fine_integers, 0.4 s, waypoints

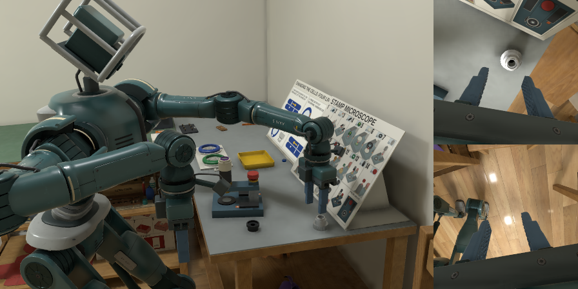R 342 -321 149, 0 -1 -100, 31 -95 1, 47. L 610 36 71, -1 0 -100, 53 -85 0, 52. Base. Camera 566 -1007 616, -19 92 -33, 98 19 -5
34198,-32124,14925,30961,4884,-94,4731,60953,3573,7105,30217,8592,-123,5169,0,0,0

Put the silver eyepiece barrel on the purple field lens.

34200,-32124,14944,30970,4882,-95,4731,62375,3601,2419,30195,8576,-38,5169,1,17,-1
